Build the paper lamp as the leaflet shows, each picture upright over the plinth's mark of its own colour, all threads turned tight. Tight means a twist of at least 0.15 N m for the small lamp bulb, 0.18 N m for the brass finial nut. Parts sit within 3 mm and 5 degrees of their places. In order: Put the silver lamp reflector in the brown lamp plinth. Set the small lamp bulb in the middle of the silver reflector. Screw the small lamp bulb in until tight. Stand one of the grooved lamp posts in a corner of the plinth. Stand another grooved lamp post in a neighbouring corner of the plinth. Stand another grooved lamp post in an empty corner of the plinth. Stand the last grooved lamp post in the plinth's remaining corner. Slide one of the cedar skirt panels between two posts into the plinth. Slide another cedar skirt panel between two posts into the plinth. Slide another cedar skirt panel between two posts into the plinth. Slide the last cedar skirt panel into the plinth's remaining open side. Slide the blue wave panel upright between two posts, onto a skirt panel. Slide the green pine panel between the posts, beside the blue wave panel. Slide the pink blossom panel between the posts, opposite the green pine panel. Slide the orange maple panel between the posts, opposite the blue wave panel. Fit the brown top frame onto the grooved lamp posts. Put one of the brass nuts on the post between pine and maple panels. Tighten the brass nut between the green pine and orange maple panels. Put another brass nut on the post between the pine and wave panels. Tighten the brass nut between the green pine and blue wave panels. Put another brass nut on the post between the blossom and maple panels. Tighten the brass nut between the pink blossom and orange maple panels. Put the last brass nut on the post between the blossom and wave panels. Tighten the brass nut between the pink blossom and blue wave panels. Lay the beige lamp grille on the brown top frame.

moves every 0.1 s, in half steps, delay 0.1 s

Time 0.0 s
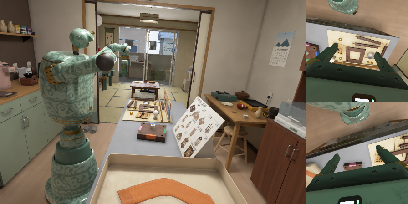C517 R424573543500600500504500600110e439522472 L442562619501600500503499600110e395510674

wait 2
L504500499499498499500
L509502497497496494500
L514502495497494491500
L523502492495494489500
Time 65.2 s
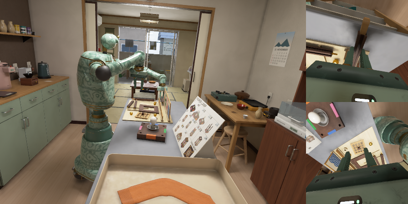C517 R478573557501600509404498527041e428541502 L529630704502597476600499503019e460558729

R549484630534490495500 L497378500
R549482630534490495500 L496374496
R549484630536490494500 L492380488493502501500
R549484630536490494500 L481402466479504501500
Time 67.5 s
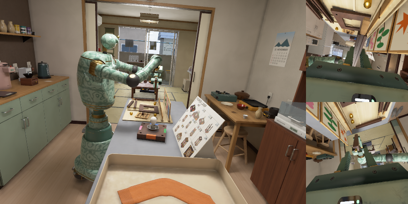C517 R508563633504571570400500506041e467558544 L510597667496550413600500495019e447563746

R504508516
R505518526
R505526534
R503530535
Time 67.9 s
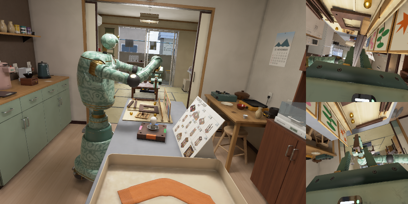C517 R509566637503571570400500505041e468558546 L510597667496550413600500495019e447563746

R500530535
R499524525499500499500
R500516517
R498508507500500500500
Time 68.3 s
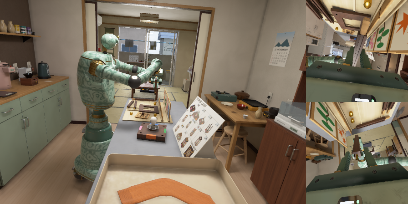C517 R509571644504572570400501504041e469561551 L510597667496550413600500495019e447563746

R499502501
hold
R499498499500500500460
hold
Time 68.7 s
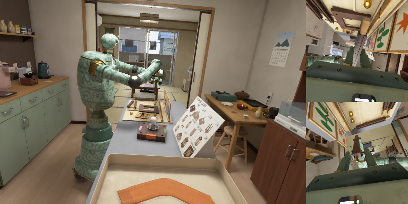C517 R509572644503572570400500504040e469561552 L510597667496550413600500495019e447563746

hold
hold
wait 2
L499498499500500500523
hold
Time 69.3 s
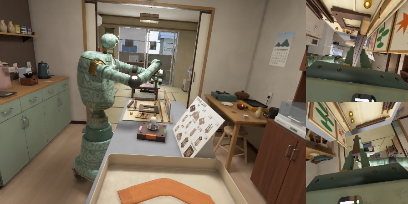C517 R509572644503572570400500504019e469561552 L510597667496550413600500496022e447563746

hold
hold
L498498504
L500494511e501488504
R499496493499498499500 L496484528501502499500
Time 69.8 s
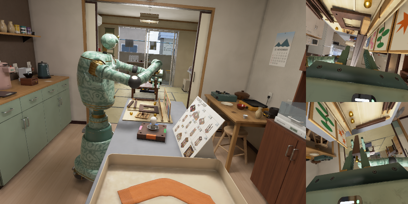C517 R509572644503572570400500504019e469561552 L510597667496550413600500495042e447563746

R501494480494494494500 L490474548506502497500
R501488455488484487500 L476466567517502495500
R503482422479472478500 L455462581531504492500
R506474393472464474500 L437464587543508490500
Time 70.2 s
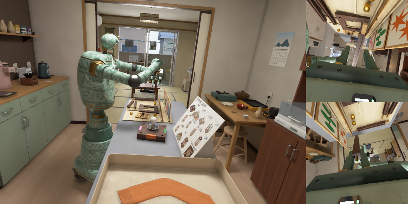C517 R510571640503575567400505499019e469559549 L508593676496555416600498495042e443557751

R508470374467456471500 L424468589551510490500
R509468364465452469500 L418470591557510490500
R508468366465450472500 L418470591557512490500
R508468366465448478500 L418468591557514493500
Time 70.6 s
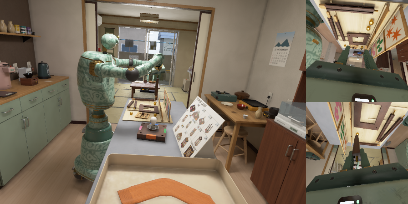C517 R512565612502588547410522462019e464541535 L492585697498582443599493487042e427543763

R511466363464444479500 L417466595558514494500
R511466363464444482500 L420468593555514494500
R509466364465444486500 L424468586554514496500
R509464364465444489500 L437472573547512497500
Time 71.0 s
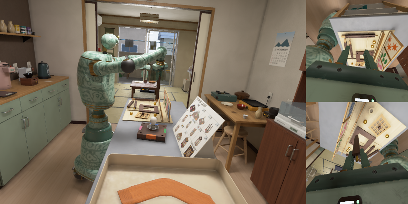C517 R513559587501596528432521430019e459530530 L477579714499597474597495477042e418538767

R509466370466446493500 L455478551533508499500
R509470390470454495500 L474486530520504501500
R505478421479466498500
R504486452486480500500
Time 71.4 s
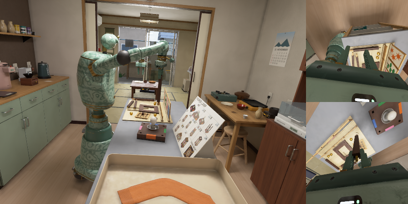C517 R515552561500600506464505407019e453518527 L467574725500600498596499471042e411536769

R502494479
hold
hold
hold
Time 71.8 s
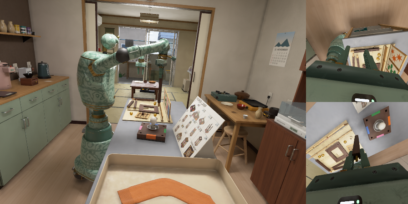C517 R515551555499600500472500404019e452515528 L467574726500600500595500470042e411536769

hold
hold
B499496501
B498490503
L497498497 B497482505
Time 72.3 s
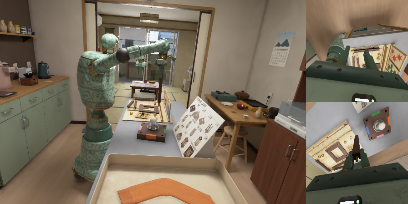C517 R515551555499600500473499404019e452515527 L467574725500600499596500470042e411536768

B497474507
B496467510
B494461512
B493456512
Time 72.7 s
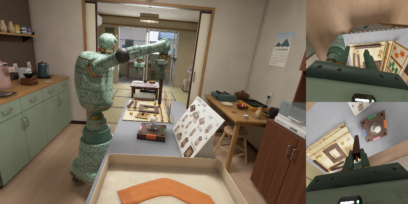C517 R516551546499600500475500403019e453515518 L463574715500600499596500473042e407536759

B493451514
B493448515
B492445516
B491443516
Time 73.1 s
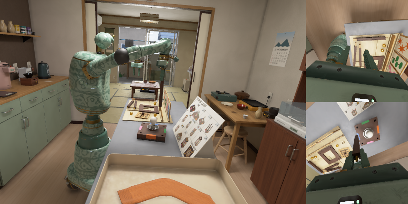C517 R517551531499600500479500402019e455515502 L458574698500600499597500477042e400536740

B491443516
B492444516
B492445516
B493447515
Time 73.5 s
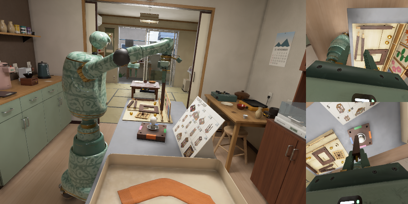C517 R519551514500600500483500401019e459515482 L452574678500600500598500481042e392536717

B493451514
B493456513
B494462511
B496468509
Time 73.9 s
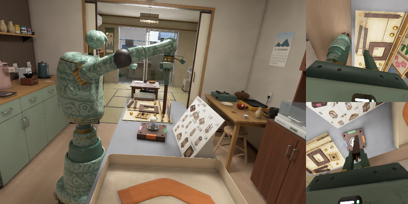C517 R522551499499600500487500401019e463515464 L448574660500600500599500485042e387536697

L500500503 B497476507
B497483505
B498491502
hold
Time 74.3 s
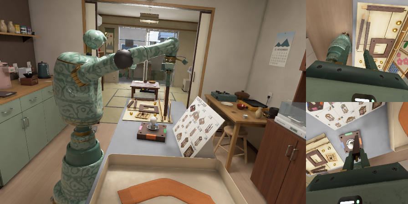C517 R524551493499600500489500401019e465515455 L447574652500600500599500487042e384536686

hold
hold
hold
hold
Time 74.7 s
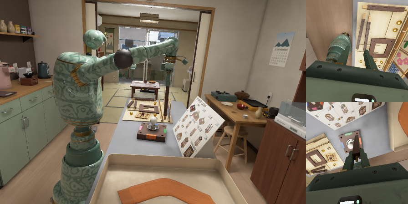C517 R523551493499600500489500401019e466515455 L447574653500600500599500487042e384536685

hold
hold
R499520499
R497544497
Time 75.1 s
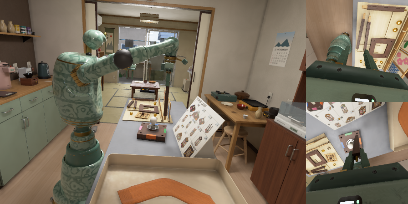C517 R523551493500600500489500401019e465515455 L446574653500600500599500487042e384536685

R497576494
R497594494
R496588496
R496562496501500499500
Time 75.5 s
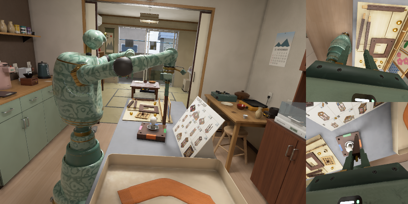C517 R523568492499600499489499401019e466524450 L446574652500600500599500487042e384536685

R496530498
hold
hold
hold
R500500500
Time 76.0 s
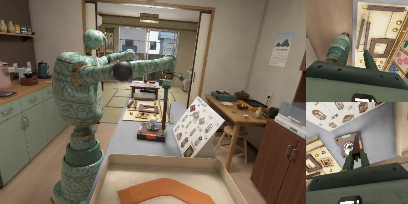C517 R523574492500600500489500401019e466528448 L446574653500600500599500487042e384536685

R501502501
R500506503500498503500
R500508503
R500510503
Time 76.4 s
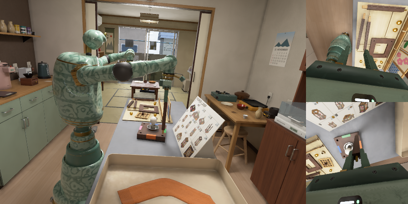C517 R523575492499600500490500401019e466529448 L446574652500600500599500487042e384536685

R500508503
R500508503501500501500
R500510500
R500512500
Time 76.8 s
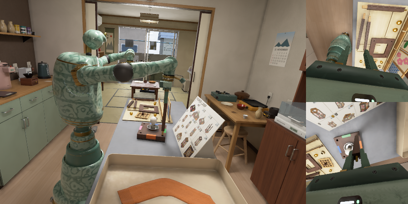C517 R523577492498600500490500400019e467530449 L446574652500600500599500487042e384536685

R499510499
R497508500
R499510501500500500500
R499510501
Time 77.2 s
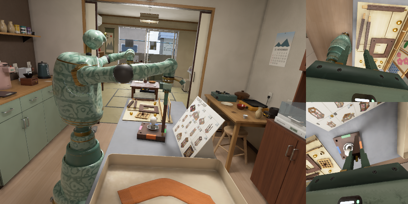C517 R523579492498600500490500401019e467531448 L446574652500600500599500487042e384536685

R500510500
R499510499
R499510499
R499510501
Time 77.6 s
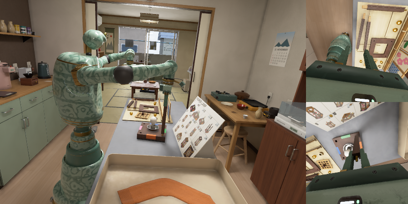C517 R523582492498600500490500401019e467532448 L446574652500600500599500487042e384536685

R499510501
R499510501
R499510499
R499510499
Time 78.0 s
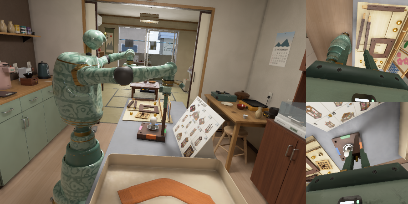C517 R523584492498600500490500400019e467533448 L446574652500600500599500487042e384536685

R500508500
R500506500
hold
R500500500
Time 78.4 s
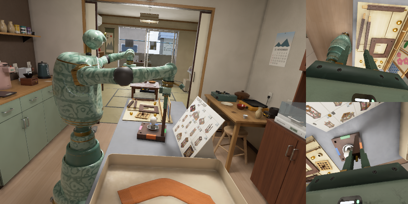C517 R523585492498600500490500401019e468534448 L446574653500600500599500487042e384536685

hold
hold
hold
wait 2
R499500499500500500521 L508512509500510500494
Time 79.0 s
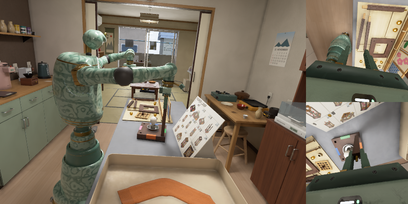C517 R523585492498600500490500401019e468534448 L446574652500600500599500487042e384536685

L519528520500522500500
R499498499 L533550538500540500500
R500492500 L545568551500554497500
R500480500 L554580559500564497500
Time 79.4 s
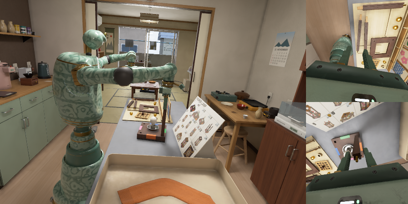C517 R523585492498600500490500400040e467534448 L450579657499600500596500472036e385537685

R499466501 L556584562500568497500
R499452501 L559588562500570497500
R500444500 L559588565502570496500
R499452499 L560590567502572496500
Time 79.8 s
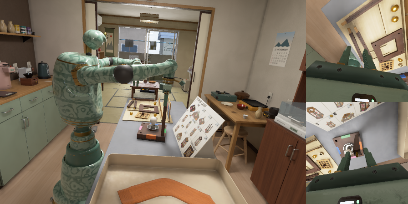C517 R523579492498600500490500401040e467531449 L462597669499600499572500431036e391541685

R499468499 L559586565502570496500
R499484499 L559586562502568496500
R500494500 L555578558502562496500
L540560545502548496500
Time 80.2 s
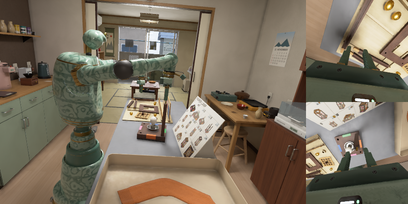C517 R523571492498600500490500400040e467527450 L474615683499600499529499404036e403546682

L526540530502534496500
L514518515
hold
L500498500501500499500
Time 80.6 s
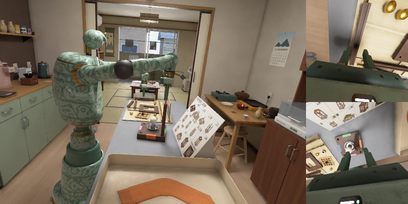C517 R523571492498600500490500400040e467527450 L480625690500600499504499400036e411550678

hold
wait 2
L500498500
L501498501
hold
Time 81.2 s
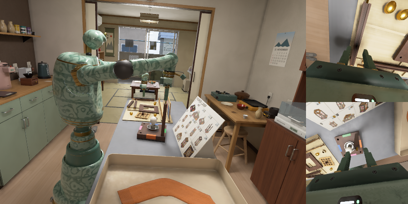C517 R523571492498600500490500401040e467527450 L480625690500600500504500400036e411550679

L500498500
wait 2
L500510506
L501524513501502501500
L502540517
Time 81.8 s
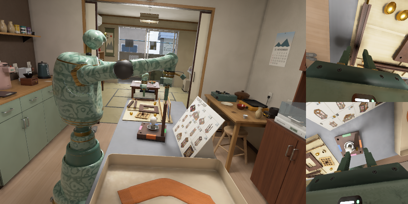C517 R523571492498600500490500400040e467527450 L480625690500600500504500400036e411550678

L502550517504500502500
L501542510503500500500
L498528504
L497530506
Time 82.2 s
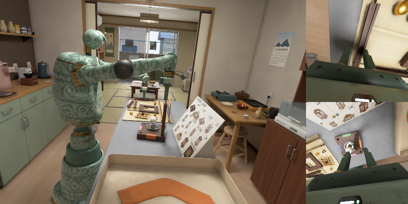C517 R523571492498600500490500400040e467527450 L481632693500600501503501400036e415554676

hold
hold
hold
L498532504
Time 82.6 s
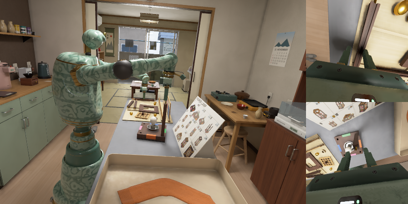C517 R523571492498600500490500401040e467527450 L481632693500600499503499400036e415555676

L500534500
L503540497506500503500
L503544494
L506550492507500502500
L507556490
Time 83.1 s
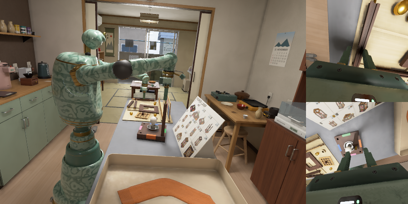C517 R522571492498600500490500400040e467527450 L481632692500600500503500400035e416555675

L505506509499500501500
hold
R494496497
L496454504496500498500
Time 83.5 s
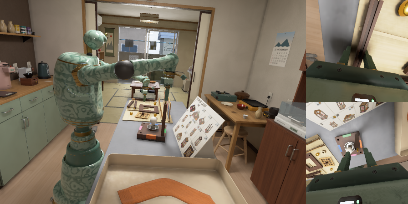C517 R524571493498600500490500400040e467527450 L483639691498600502502502400036e417557674

hold
hold
L499498499
L500494497499500499500
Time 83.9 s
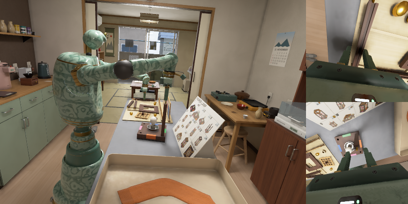C517 R523571492498600500490500401040e467527450 L482633692499600500503500400036e416555676

L499490493
L499488493
L500490494
L500494494
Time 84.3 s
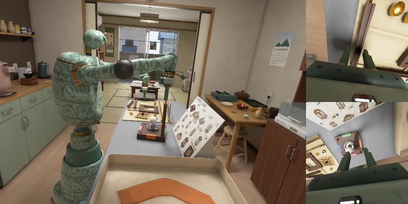C517 R523571492498600500490500401040e467527450 L482632691500600499503499400036e415554676

L499496496497498500500
L499498499
L499500501500500500500
L500500500
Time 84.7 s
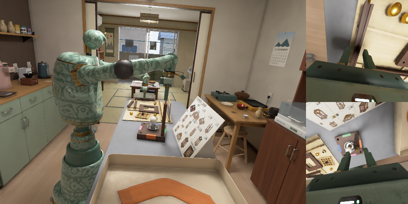C517 R523571492498600500490500401040e467527450 L482631690500600498504498400036e415554676

hold
hold
L499504499
L499510499
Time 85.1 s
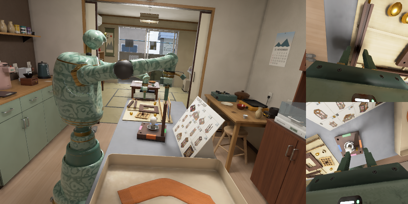C517 R523571492498600500490500401040e467527450 L482631690500600499503499400036e415554676

L499518499503500500500
L499522499
L499518499503500500500
L499512499
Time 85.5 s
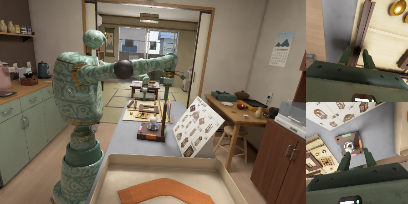C517 R523571492498600500490500401040e467527450 L482634690499600500503500400036e415555676

L497506500501500501500
hold
hold
hold
